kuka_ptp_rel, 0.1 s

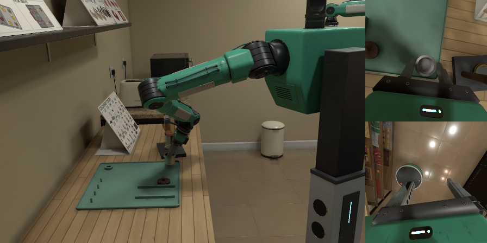R joints 17 116 -3 125 118 -88 29, 374 -445 1349, 0 0 -100, 0 -100 0, 110. L joints 57 62 -96 109 35 -80 127, 490 430 923, 22 45 -87, 89 -45 0, 57. Torso joints 834. Camera -974 1066 1555, 86 -42 -29, -44 -90 -3

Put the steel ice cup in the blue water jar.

L: PTP_REL {A1 1.21, A2 0.74, A3 1.02, A4 0.79, A5 1.42, A6 -1.08, A7 -1.44}
L: GRIP(51.0)
